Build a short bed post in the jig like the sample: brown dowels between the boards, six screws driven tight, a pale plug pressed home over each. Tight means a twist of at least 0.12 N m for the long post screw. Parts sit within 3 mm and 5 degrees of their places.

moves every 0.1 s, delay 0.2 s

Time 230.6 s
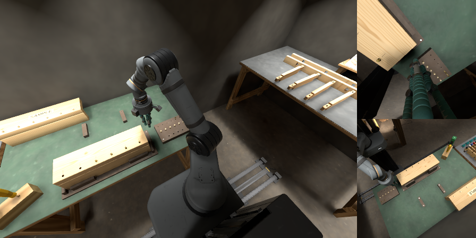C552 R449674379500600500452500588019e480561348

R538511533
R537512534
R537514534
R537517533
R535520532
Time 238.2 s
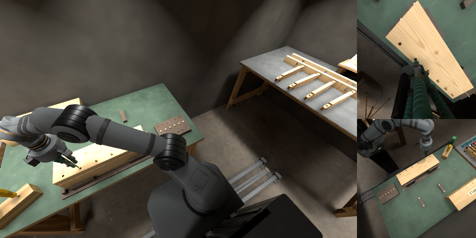C552 R366667311500600500452500588007e423580306

R500505500
R500505500
R500506500
R500506500
R500505500
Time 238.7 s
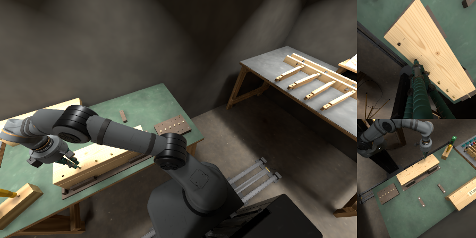C552 R366670311500600500452500588007e423581307

R500505500
R500506500
R500506500
R500506500
R500505500
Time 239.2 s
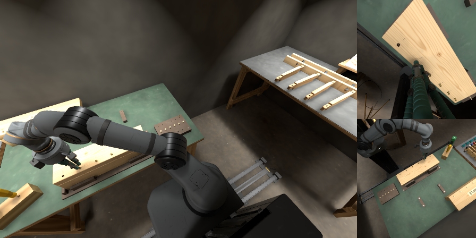C552 R366673311500600500452500588007e423582307

R500505500
R500505500
R500506500
hold
hold
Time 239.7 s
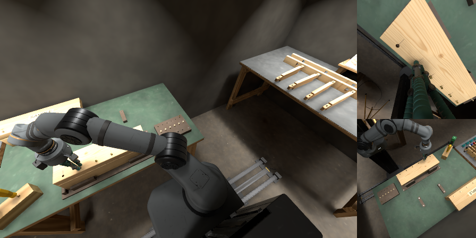C552 R366676311500600500452500588007e422584307

hold
hold
R500501500
R500502500
R501502500
R501502500
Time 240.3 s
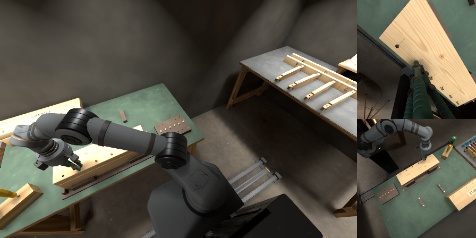C552 R366677311500600500452500588007e422584307

R500503500
hold
R500502500
hold
R500501500
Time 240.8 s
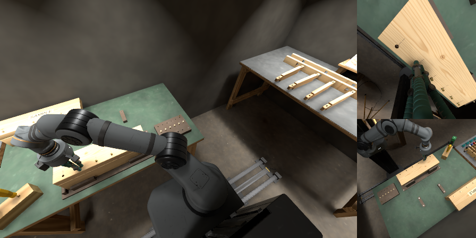C552 R367678311500600500452500588007e422585307

hold
hold
R500500500
R500500500500500500512
hold
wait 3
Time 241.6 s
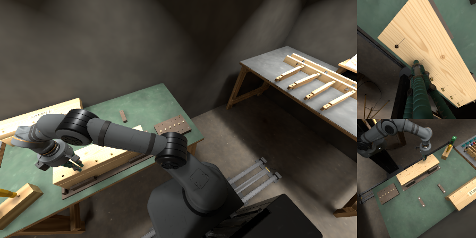C552 R367678311500600500452500588014e422585307

hold
R500492500
R501484501
R510482508
R521484517
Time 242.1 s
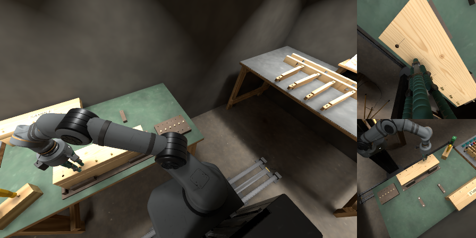C552 R367676311500600500452500588019e422584307

R532488527
R539492533
R541496534e533484525
R541498533
R541499534
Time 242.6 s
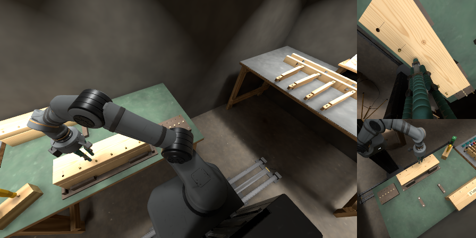C552 R381670323499600500452499588019e434574314

R541500534
R541502534
R542502534
R541502534
R541503534
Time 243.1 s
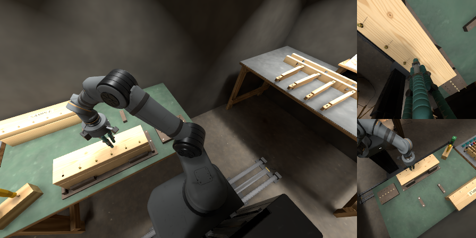C552 R404670342499600500452500588019e451566327

R541504533
R541504534
R541504534
R541505534
R541506534
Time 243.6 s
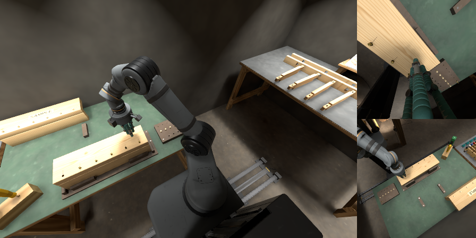C552 R427671361499600500452500588019e467562338

R540506533
R540507533
R541508533
R541508534
R540508534
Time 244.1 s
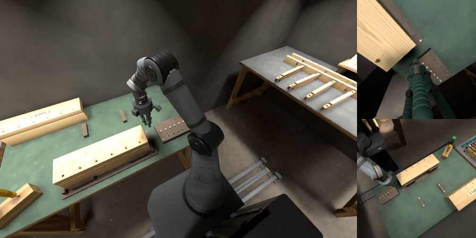C552 R449675380500600500452500588019e481562349

R540510534
R540511533
R540512533
R539513533
R539516533
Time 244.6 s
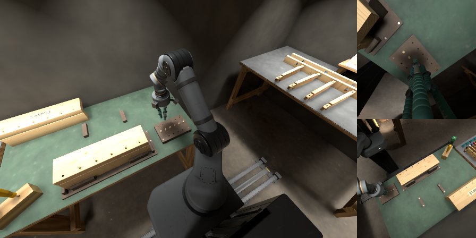C552 R472680398500600500452500588019e493566360

R538518532
R535523530
R531527526
R520527517e514527513
R509523507e507520507
